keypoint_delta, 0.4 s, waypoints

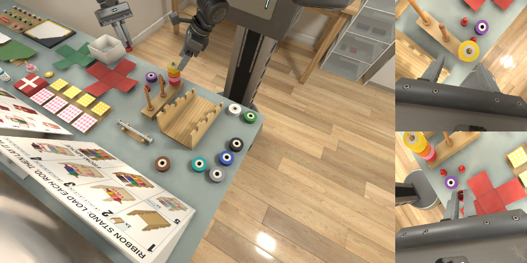R -248 453 674, 29 89 -36, -77 0 -64, 11. L -41 459 591, -44 90 2, 5 1 100, 66. Camera 1437, 3 84 53, 100 -3 0

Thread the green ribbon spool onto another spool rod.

R592493472492500493509500507 L598525431533503525487504533
